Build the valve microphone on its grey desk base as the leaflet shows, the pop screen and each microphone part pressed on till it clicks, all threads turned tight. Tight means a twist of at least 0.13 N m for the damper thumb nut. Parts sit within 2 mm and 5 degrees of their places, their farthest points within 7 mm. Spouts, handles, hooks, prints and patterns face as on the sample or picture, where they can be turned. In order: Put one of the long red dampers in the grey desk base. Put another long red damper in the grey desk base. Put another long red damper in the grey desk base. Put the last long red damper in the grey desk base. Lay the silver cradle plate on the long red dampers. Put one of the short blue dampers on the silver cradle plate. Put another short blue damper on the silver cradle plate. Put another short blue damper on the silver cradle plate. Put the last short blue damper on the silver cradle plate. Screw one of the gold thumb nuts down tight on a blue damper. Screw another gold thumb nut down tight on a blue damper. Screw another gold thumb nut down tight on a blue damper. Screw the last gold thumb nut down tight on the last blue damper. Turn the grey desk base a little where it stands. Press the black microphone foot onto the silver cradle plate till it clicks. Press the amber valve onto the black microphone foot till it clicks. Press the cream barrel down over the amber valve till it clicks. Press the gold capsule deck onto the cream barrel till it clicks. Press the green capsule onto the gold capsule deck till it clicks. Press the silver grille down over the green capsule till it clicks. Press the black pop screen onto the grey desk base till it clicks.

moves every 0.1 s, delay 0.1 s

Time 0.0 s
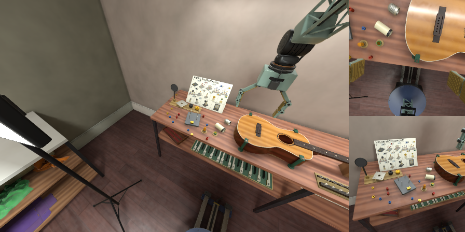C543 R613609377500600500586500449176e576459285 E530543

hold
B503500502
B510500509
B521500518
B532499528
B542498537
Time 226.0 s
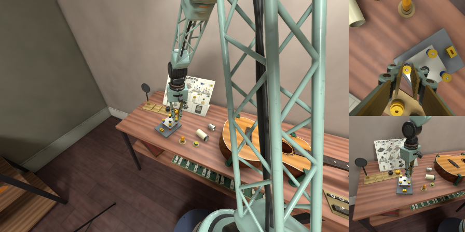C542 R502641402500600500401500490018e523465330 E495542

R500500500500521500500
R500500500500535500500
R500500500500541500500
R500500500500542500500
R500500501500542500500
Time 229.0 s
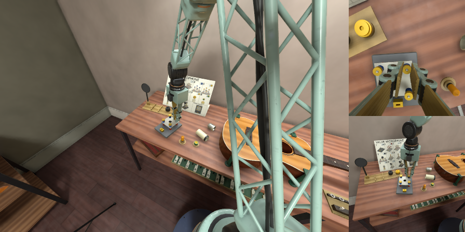C542 R502641402500600500550500414017e522465330 E495542

R499500500500542500500
R499500500500542500500
R500500500500542500500
R499500500500542500500
R499500500500542500500
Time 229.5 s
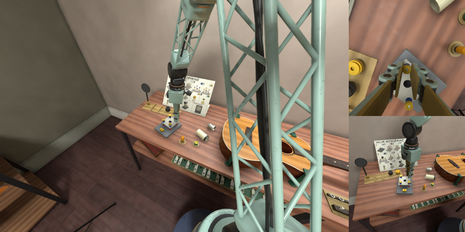C542 R502641402500600500476500403017e522465330 E495542

R499500500500542500500
R499500500500543500500
R499500500500541500500
R499500500500528500500
R499500500500512500500
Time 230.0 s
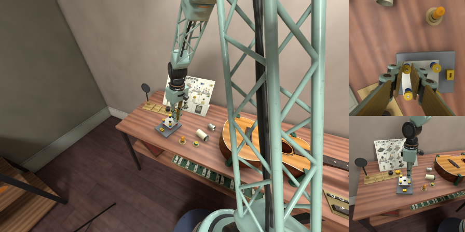C542 R502641402500600500412500452017e522465330 E495542

hold
hold
R499500500500500500510
R499500500500499500500
hold
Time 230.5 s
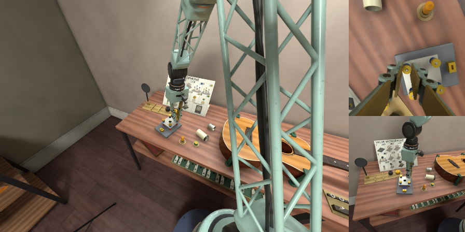C542 R502641402500600500410500457024e522465330 E495542

R500500500500496500500
R500500500500483500500
R500500500500467500500
R500500500500459500500
R500500500500457500500
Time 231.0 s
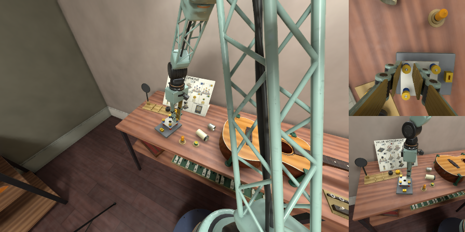C542 R502641402500600500428500430028e522465330 E495542

R500500500500458500500
R500500500500458500500
R501500500500458500500
R501500500500458500500
R500500499500458500500
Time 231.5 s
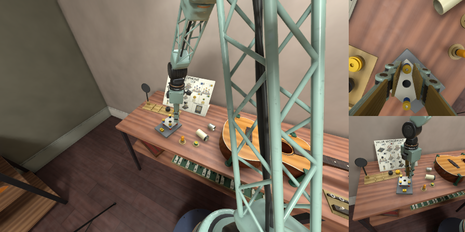C542 R502641402500600500497500400028e522465330 E495542

R500500499500458500500
R500500500500458500500
R500500500500458500500
R500500500500458500500
R501500500500458500500
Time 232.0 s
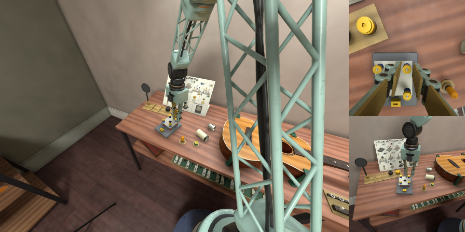C542 R502641402500600500568500426028e522465330 E495542

R501500500500458500500
R500500500500458500500
R500500500500458500500
R500500500500458500500
R500500500500458500500
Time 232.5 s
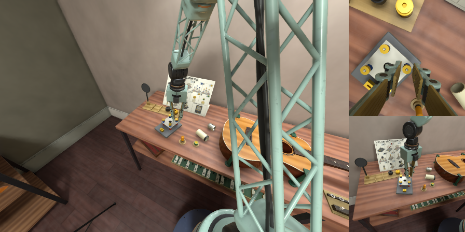C542 R502641402500600500600500494028e523465330 E495542

R500500500500458499500
R500500501500458499500
R500500500500458500500
R500500500500458500500
R500500500500458500500
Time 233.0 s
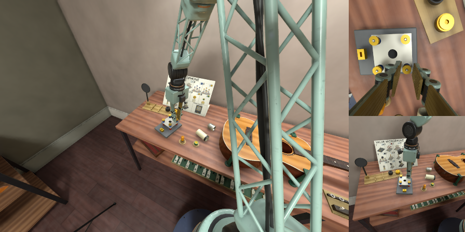C542 R502641402500600500576500565028e522465330 E495542

R500500501500458500500
R501500500500458500500
R500500500500458500500
R500500500500458500500
R500500500500458500500
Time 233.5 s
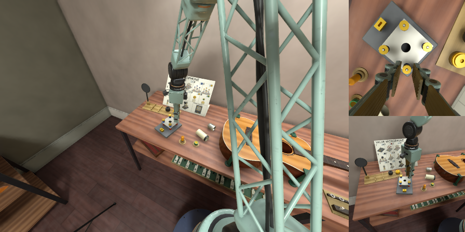C542 R502641402500600500509500600028e523465330 E495542

R500500500500458500500
R499500500500458500500
R499500500500460500500
R500500500500472500500
R500500500500488500500
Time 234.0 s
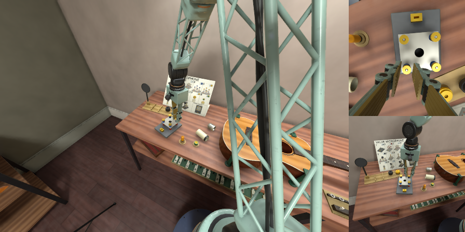C542 R502641402500600500437500578028e523465330 E495542

hold
hold
R500501500500501500472
R500503500
hold
R500501500500503500500
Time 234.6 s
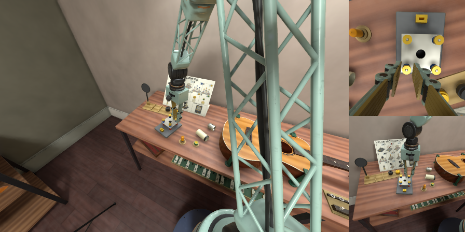C542 R502642402500600500436500577027e522466330 E495542

R500500500500517500500
R500500500500533500500
R500500500500540500500
R501500500500542500500
R501500500500542500500
